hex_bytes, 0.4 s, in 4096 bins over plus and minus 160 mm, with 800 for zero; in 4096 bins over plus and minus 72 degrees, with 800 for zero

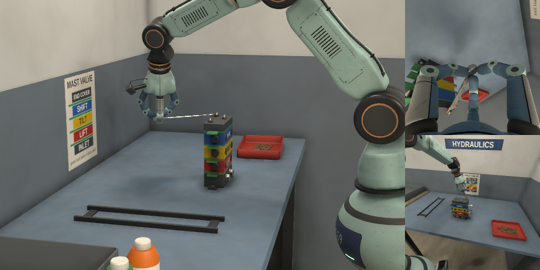R -119 328 1675, -3 95 32, -8 -32 94, 13, tips 0 -17 132, 18 7 134, -5 6 129. Base. Camera 505, 0 22 98, 100 0 0

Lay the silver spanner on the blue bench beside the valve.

8407B37A77FE80E7D5FF78008008007F77FB7F48008008007FD7FF7FF
